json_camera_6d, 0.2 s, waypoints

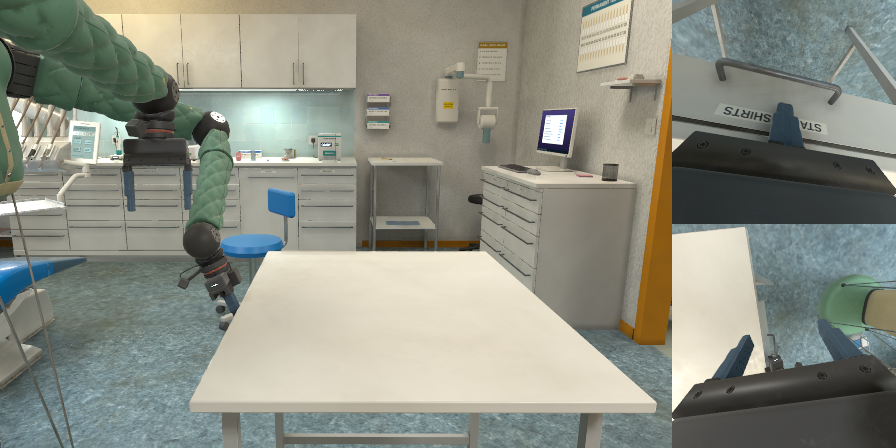R -332 -37 953, 3 100 6, -99 4 -16, 91. L -241 227 1254, 39 90 19, 0 -20 98, 0. Base. Camera 1228, 0 -98 -20
{"right": {"position": [-0.332, -0.037, 0.953], "rotation": [0.160, 0.057, -0.985, -0.987, 0.036, -0.158], "gripper": 0.091}, "left": {"position": [-0.241, 0.227, 1.254], "rotation": [-0.920, 0.384, 0.080, 0.000, -0.203, 0.979], "gripper": 0.000}, "base": [0.000, 0.000, 0.000]}

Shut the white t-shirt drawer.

{"right": {"position": [-0.333, -0.037, 0.953], "rotation": [0.160, 0.058, -0.985, -0.987, 0.037, -0.158], "gripper": 0.091}, "left": {"position": [-0.236, 0.226, 1.253], "rotation": [-0.915, 0.394, 0.082, 0.001, -0.202, 0.979], "gripper": 0.000}, "base": [0.000, 0.000, 0.000]}
